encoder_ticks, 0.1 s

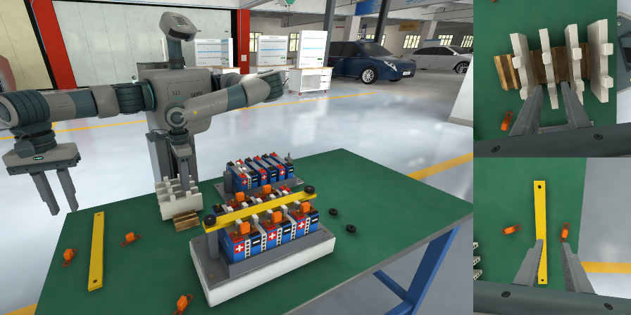R joints 94 92 -83 120 -85 99 -129, 397 -543 177, 0 0 -100, -38 -92 0, 32. L joints 97 -11 -99 103 95 -78 7, 384 -194 98, 0 0 -100, -96 27 0, 32. Torso joints 660. Base. Camera 1059 -518 538, -69 59 -42, 65 76 -2
3117,3097,1104,3416,1083,3178,580,32,3157,1921,922,3222,3127,1159,2132,32,660,0,0,2048

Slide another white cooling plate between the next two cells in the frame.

3117,3097,1104,3416,1083,3178,580,32,3151,1921,916,3223,3119,1162,2134,32,660,0,0,2048
